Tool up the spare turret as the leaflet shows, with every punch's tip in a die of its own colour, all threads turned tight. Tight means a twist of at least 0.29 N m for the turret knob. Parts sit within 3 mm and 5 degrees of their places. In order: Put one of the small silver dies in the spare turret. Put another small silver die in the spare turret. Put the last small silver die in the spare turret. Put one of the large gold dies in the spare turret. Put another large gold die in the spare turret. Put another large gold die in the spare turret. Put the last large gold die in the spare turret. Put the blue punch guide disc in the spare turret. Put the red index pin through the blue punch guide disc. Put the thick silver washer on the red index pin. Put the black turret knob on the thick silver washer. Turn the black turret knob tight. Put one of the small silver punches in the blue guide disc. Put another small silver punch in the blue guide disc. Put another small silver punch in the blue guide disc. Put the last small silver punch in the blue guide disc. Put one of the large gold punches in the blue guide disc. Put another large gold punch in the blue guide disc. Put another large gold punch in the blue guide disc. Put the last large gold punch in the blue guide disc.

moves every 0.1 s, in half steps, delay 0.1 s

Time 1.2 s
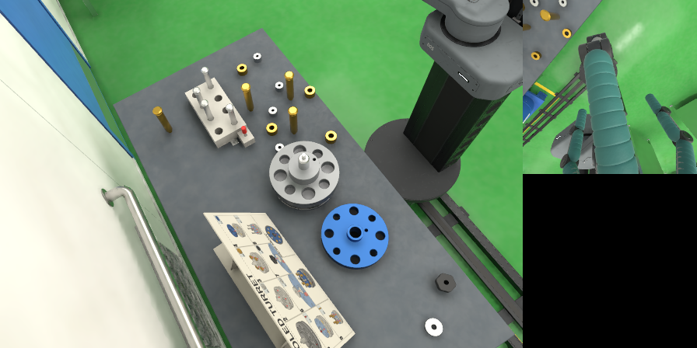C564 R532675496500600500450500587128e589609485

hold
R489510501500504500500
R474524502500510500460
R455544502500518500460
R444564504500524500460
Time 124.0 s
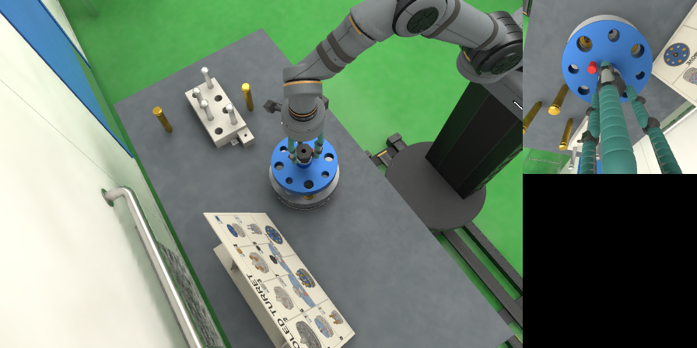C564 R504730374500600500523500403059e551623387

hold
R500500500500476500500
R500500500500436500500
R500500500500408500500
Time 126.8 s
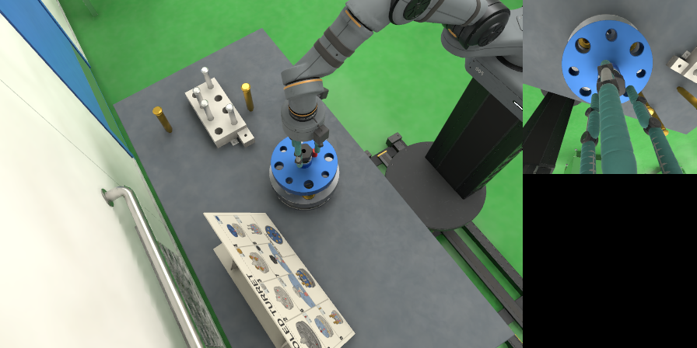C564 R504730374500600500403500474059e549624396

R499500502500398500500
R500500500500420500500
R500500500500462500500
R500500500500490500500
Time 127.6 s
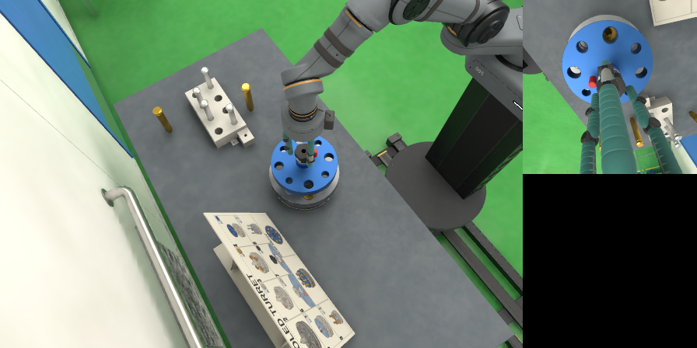C564 R504730374500600500439500421055e548625397

hold
hold
hold
R500500500500522500493
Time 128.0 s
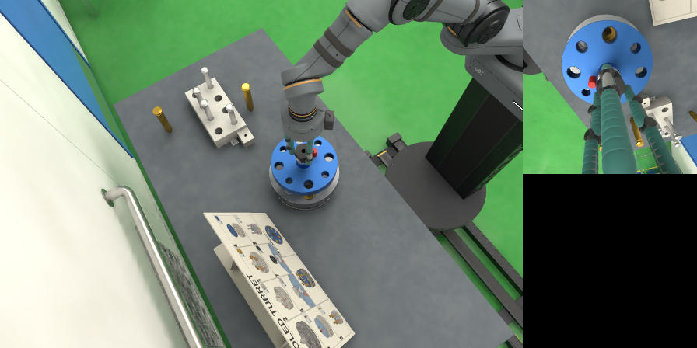C564 R504730374500600500439500421046e549625397

R500500500500564500504
R500500500500592500500
R500500500500602500500
R500500500500602500500
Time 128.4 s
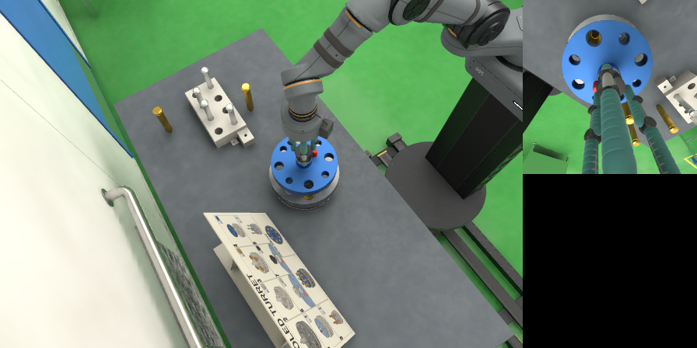C564 R504730374500600500413500451046e548625396

R500500500500602500500
R500500500500602500500
R500500500500602500500
R500500500500602500500
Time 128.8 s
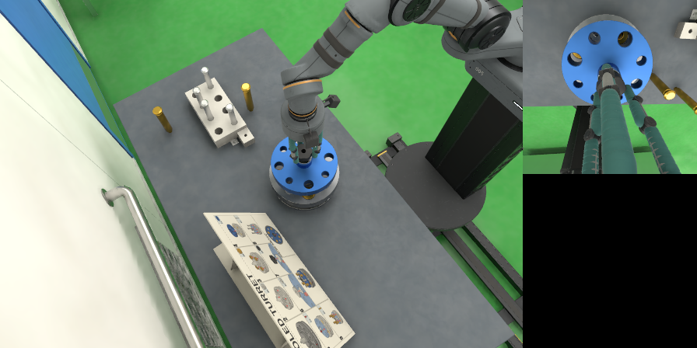C564 R504730374500600500406500535046e548624395

R500500500500604500500
R500500500500604500500
R500500500500602500500
R500500500500602500500e500498500
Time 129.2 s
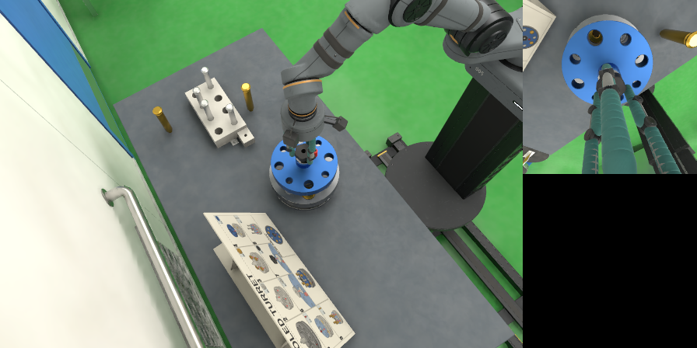C564 R504730374500600499457501590046e548623394

R500500500502602501500
R500500500500602500500
R500500500500604500500
R500500500502604501500
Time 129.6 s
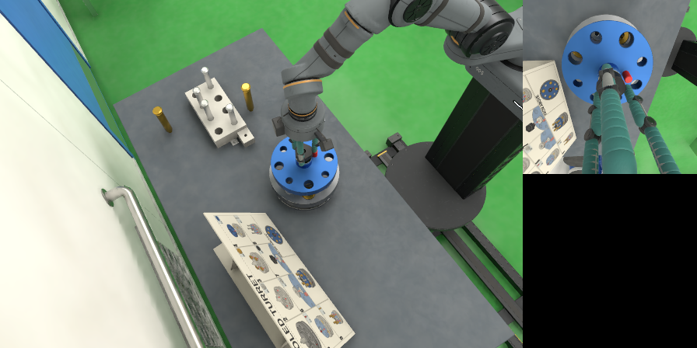C564 R504730374500600499532500595046e548623393

R500500500500602500500
R500500500500602500500
R500500500500602500500
R500500500500604500500
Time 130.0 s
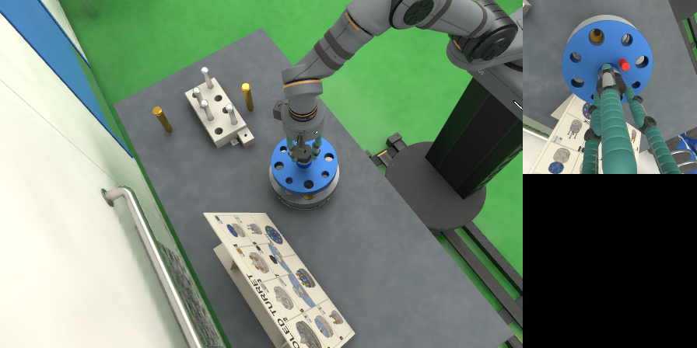C564 R504730374500600500589500546046e549623391

R500500500500602500500
R500500500500602500500
R500500500500602500500
R500500500500604500500
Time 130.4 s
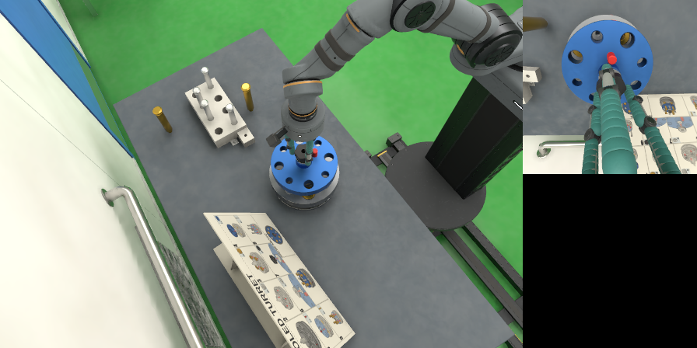C564 R504730374500600500596500471046e549622390

R500500500500602500500
R500500500500602500500
R500500500500604500500
R500500500500580500500
